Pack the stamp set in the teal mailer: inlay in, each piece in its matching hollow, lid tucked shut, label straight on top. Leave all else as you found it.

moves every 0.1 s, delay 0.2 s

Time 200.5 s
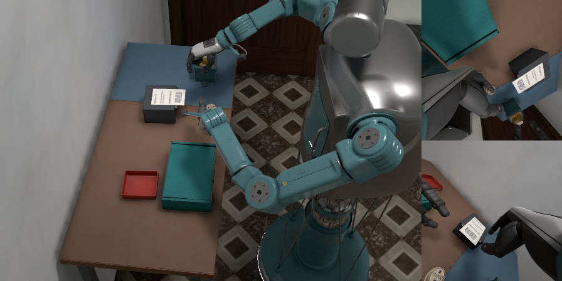C551 R483801571474597497404474488013t515527624i515567625m506544574e563770633 L488813542478510597498401510020t515478624i515429625m506456574e540785441

B507459542
B504471530
B502485516
hold
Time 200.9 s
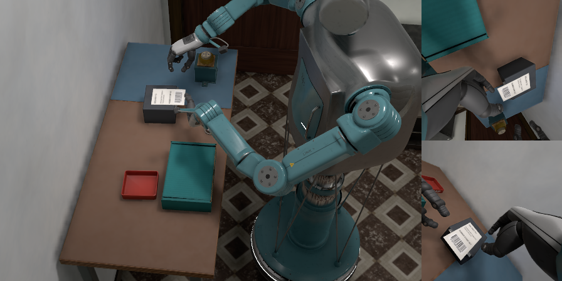C551 R469802573475597493407474474013t515527624i515567625m506544574e542770645 L478813546464510593496401510020t515478624i515429625m506456574e544785451

hold
hold
hold
hold
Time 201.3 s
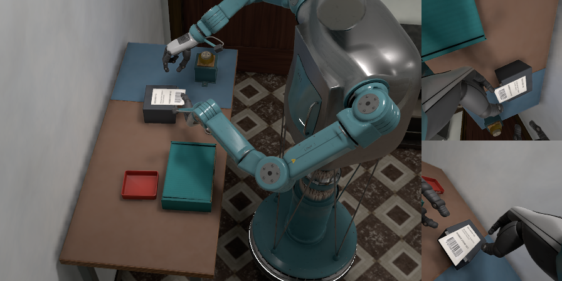C551 R467801572475597492408474472013t515527624i515567625m506544574e541770645 L477813545463510592496401509020t515478624i515429625m506456574e544785452

hold
L500500500
hold
hold
L501507500
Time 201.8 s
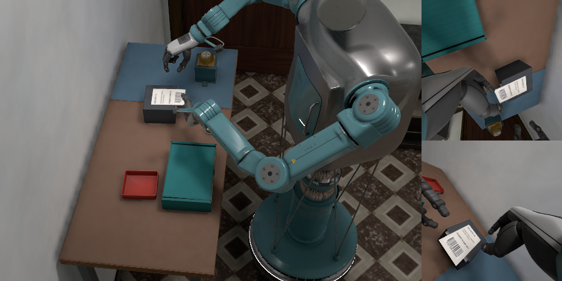C551 R467801573475597492408474472013t515527624i515567625m506544574e541770645 L477813545463510592496401509020t515477624i515429625m506456574e544785452

L501515500
L502523500
L503526500500501500500
L501522503
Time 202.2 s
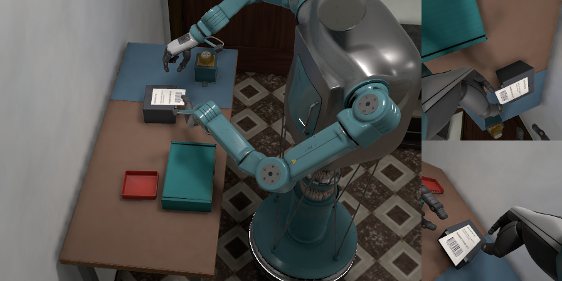C551 R467801573475597492408474472013t515527624i515567625m506544574e541770645 L478817545463510592496401509020t515478624i515429625m506456574e546787453

L499514506
L499507505
hold
hold
